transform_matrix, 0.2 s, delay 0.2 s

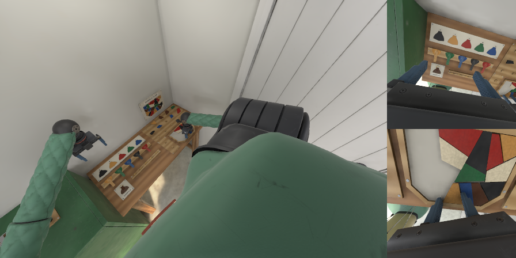R 501 -561 19, 0 0 -100, 31 -95 0, 44. L 763 -35 262, 0 0 -100, 0 -100 0, 110. Base. Camera 104 -68 930, 34 -50 -80, -83 -57 0
right matrix: 0.950 0.313 -0.002 0.501 0.313 -0.950 0.001 -0.561 -0.002 -0.001 -1.000 0.019; gripper: 0.044
left matrix: 1.000 0.000 -0.002 0.763 0.000 -1.000 0.002 -0.035 -0.002 -0.002 -1.000 0.262; gripper: 0.110
base: 0.000 0.000 0.000

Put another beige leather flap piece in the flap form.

right matrix: 0.950 0.312 -0.002 0.499 0.312 -0.950 0.000 -0.563 -0.002 -0.001 -1.000 0.019; gripper: 0.043
left matrix: 1.000 0.000 -0.001 0.763 0.000 -1.000 0.003 -0.036 -0.001 -0.003 -1.000 0.262
